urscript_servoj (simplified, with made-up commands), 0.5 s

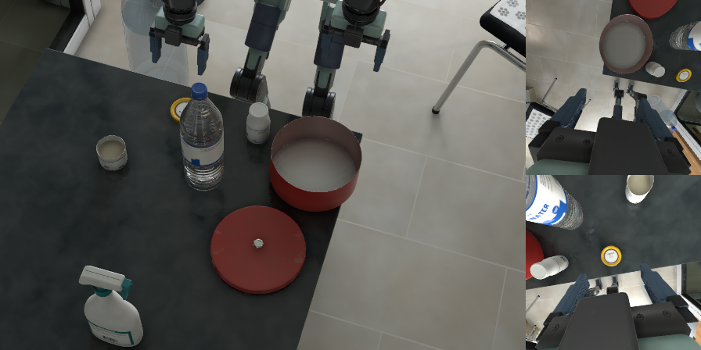R joints -10 21 -3 107 -34 38 29, 389 -169 168, 19 0 -98, 0 -100 0, 94. L joints -11 14 1 84 -22 76 14, 381 199 318, 0 0 -100, 0 -100 0, 94. Torso joints 235. Camera 1468 323 1602, -51 -14 -85, -30 95 3
right: servoj([-0.1811, 0.3583, -0.0542, 1.8702, -0.6008, 0.6667, 0.5024])
right: rq_move(0)
left: servoj([-0.1846, 0.2524, 0.0133, 1.4668, -0.3887, 1.3301, 0.2427])
left: rq_move(0)
set_torso([0.235])

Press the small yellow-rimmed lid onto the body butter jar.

right: servoj([-0.3169, 0.5416, -0.2945, 1.9904, -0.8878, 0.2687, 0.8370])
